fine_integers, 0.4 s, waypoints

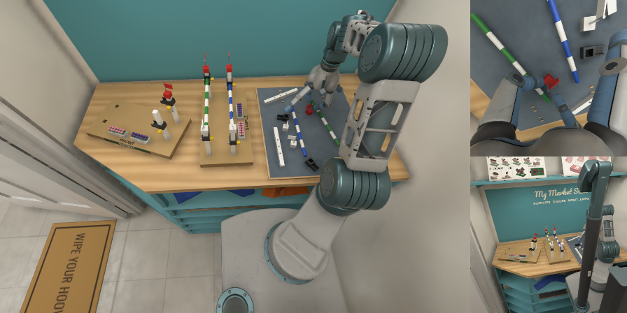R 586 -179 72, 0 0 -100, 93 37 0, 31, tips 0 -25 157, 124 0 138, 0 25 157, -124 0 138. Base. Camera 7 160 673, 50 -3 -87, -5 -100 0
58604,-17927,7228,17573,26036,-39,3055,0,-2486,15725,12400,0,13799,0,2469,15740,-12383,0,13833,0,0,0

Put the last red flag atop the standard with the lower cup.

58611,-17934,3062,17565,26028,-29,3056,0,-2459,15748,12443,0,13769,0,2543,15785,-12383,0,13825,14,1,-1
